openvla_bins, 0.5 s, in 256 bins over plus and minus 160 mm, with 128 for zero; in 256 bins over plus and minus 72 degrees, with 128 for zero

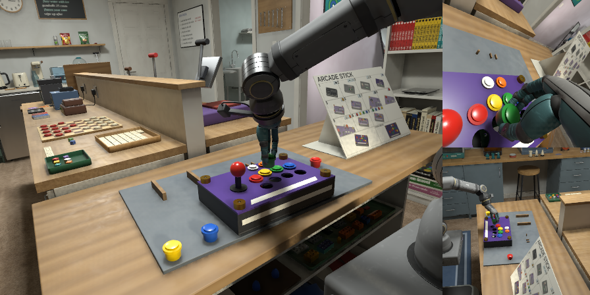R 108 20 651, 5 95 32, 39 -31 87, 28, tips 13 19 104, 20 59 105, 5 60 105. Base. Camera 358, -6 -95 -31

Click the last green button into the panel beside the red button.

127 146 127 129 133 129 40 128 128 128 128 128 128 128 128 128 128 128 128
